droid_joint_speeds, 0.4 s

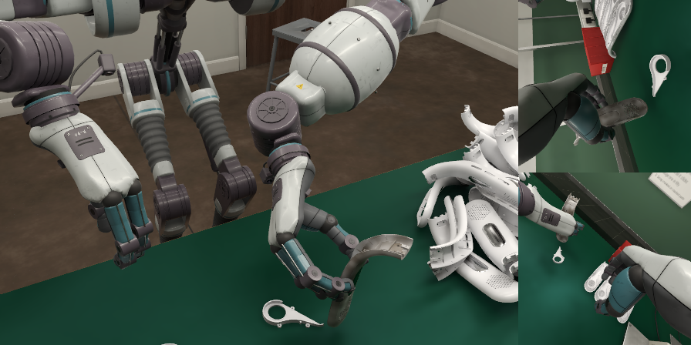R joints -39 112 80 108 80 -60 29, 769 -342 196, -1 -1 -100, 97 26 -1, 50, tips 21 22 153, 30 93 155, 6 93 155. L joints 138 17 -116 97 23 -61 33, 912 -66 133, 75 46 -47, -52 85 0, 47, tips 22 -23 153, 30 -92 155, 6 -89 155. Torso joints 289. Camera 1297 -396 655, -73 37 -58, 45 90 1

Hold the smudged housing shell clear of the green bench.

[0.00, 0.00, 0.00, 0.00, 0.00, 0.00, 0.00, 0.58, 0.000, 0.000, 0.000, 0.000, 0.000, 0.000, 0.000, 0.000, 0.000, 0.03, 0.03, 0.00, -0.03, 0.03, 0.06, -0.04, 0.73, 0.000, 0.000, 0.000, 0.000, 0.000, 0.000, 0.000, 0.000, 0.000, -0.001]
